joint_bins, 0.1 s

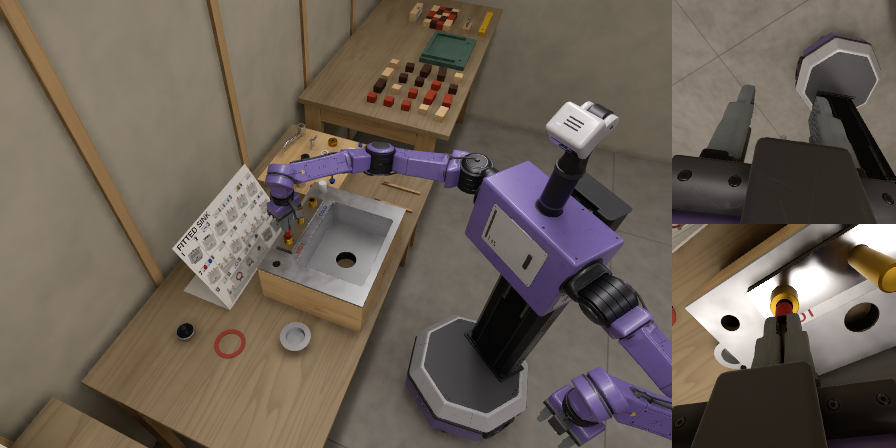R joints 84 48 111 56 32 127 -149, 613 -440 263, 0 0 -100, -94 -34 0, 7. L joints 154 101 52 128 -14 -157 101, 340 399 327, 0 0 -100, 0 -100 0, 51. Torso joints 765. Base. Camera 884 439 1323, -30 -58 -76, -89 45 0

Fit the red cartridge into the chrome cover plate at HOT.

127 128 128 128 128 127 129 0 128 128 128 128 128 128 128 138 128 128 128 128
